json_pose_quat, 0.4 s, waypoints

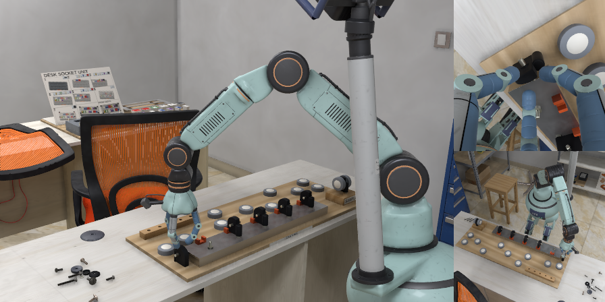R 392 355 82, 0 0 -100, 50 -87 0, 28, tips 0 -22 147, 19 11 147, -19 10 147. Base. Camera -651 1129 748, 71 -64 -30, -67 -75 2
{"arm": {"position": [0.392, 0.355, 0.082], "rotation": [0.000, 0.966, 0.260, 0.000], "gripper": 0.028, "thumb": [0.000, -0.022, 0.147], "index": [0.019, 0.011, 0.147], "middle": [-0.019, 0.010, 0.147]}, "base": [0.000, 0.000, 0.000]}

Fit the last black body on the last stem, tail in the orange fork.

{"arm": {"position": [0.391, 0.355, 0.062]}}
